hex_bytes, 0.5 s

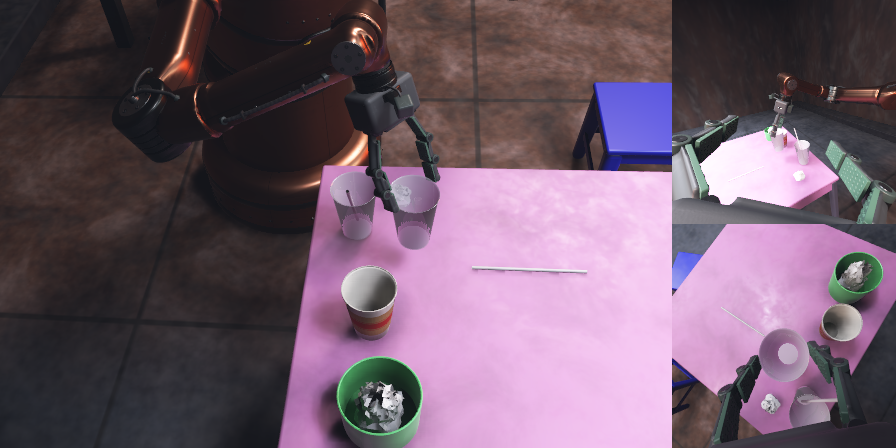R 55 836 780, 26 92 -29, -75 0 -66, 81. L 200 644 1177, -47 7 -88, -80 39 46, 138. Camera 1543, -6 76 64, 100 8 0

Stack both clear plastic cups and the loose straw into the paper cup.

9D5C556F276A8169586D7800800800800800800000
